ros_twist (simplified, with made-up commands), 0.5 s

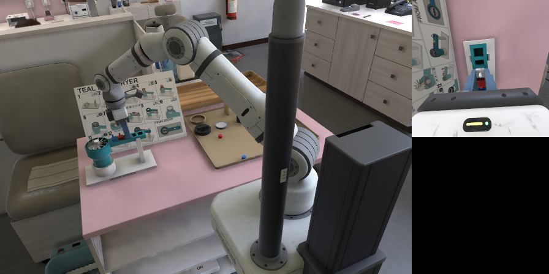R 571 367 151, -1 -8 -100, -100 2 1, 19. Base. Camera -456 427 771, 78 -28 -56, -38 -92 -6

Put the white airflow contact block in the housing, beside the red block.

twist: {linear: {x: 0.000, y: 0.000, z: 0.000}, angular: {x: 0.01, y: 0.02, z: 0.00}}
gripper: {position: 0.034}
cmd_vel: {linear: {x: 0.000, y: 0.000}, angular: {z: 0.000}}
